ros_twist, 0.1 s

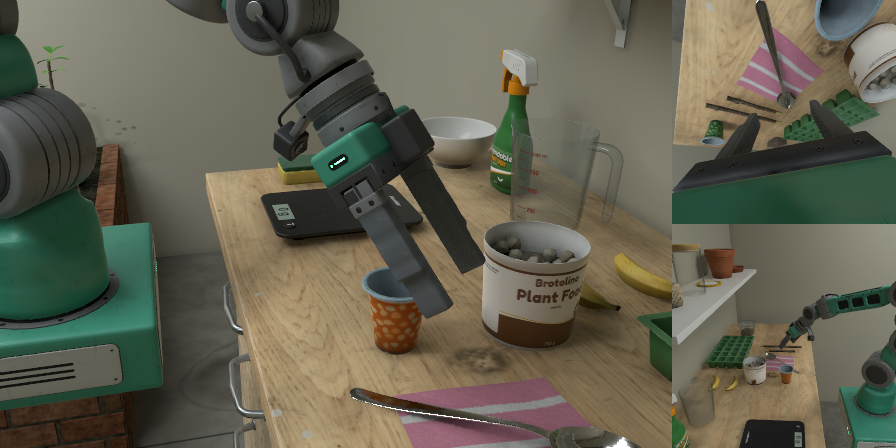R 427 -293 1057, 44 -41 -80, 66 75 -2, 80. Camera 201 -785 1334, 23 89 -40, 97 -25 0

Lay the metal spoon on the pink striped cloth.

twist: {linear: {x: 0.000, y: 0.000, z: 0.000}, angular: {x: 0.00, y: 0.00, z: 0.00}}
gripper: {position: 0.080}
